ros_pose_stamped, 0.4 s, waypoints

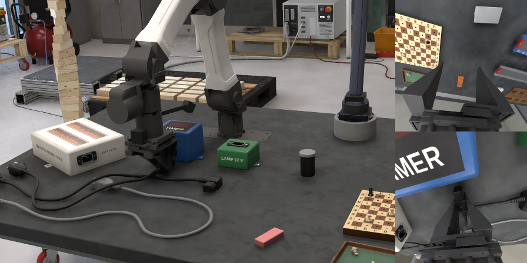R 319 -363 17, 1 0 -100, 15 99 0, 20. L 398 297 129, 0 2 -100, -1 100 2, 75. Camera 1525 255 584, -86 -38 -34, -38 92 -7
right_pose: {position: {x: 0.3190, y: -0.3627, z: 0.0170}, orientation: {x: 0.074, y: 0.997, z: -0.001, w: 0.005}}
right_gripper: {position: 0.0201}
left_pose: {position: {x: 0.3983, y: 0.2972, z: 0.1292}, orientation: {x: 0.007, y: -1.000, z: -0.008, w: 0.002}}
left_gripper: {position: 0.0750}

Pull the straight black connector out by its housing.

right_pose: {position: {x: 0.3192, y: -0.3622, z: 0.0146}, orientation: {x: 0.075, y: 0.997, z: -0.003, w: 0.002}}
right_gripper: {position: 0.0481}
